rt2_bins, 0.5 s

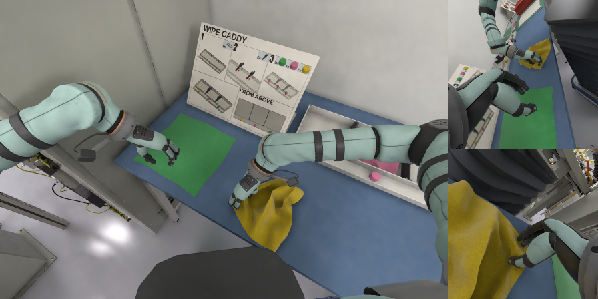R 313 -87 13, -1 1 -100, -48 88 1, 32, tips 12 12 105, 20 59 107, 5 53 105. L 390 118 152, 0 0 -100, 5 100 0, 31, tips 13 -18 105, 20 -61 105, 5 -61 105. Base. Camera 113 -7 577, 57 -7 -82, -11 -99 1

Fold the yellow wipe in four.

0 128 128 128 128 128 128 255 130 155 120 127 119 124 127 120 124 128 128 128 128 128 128 156 128 128 128 128 128 128 128 128 128 128 128 128
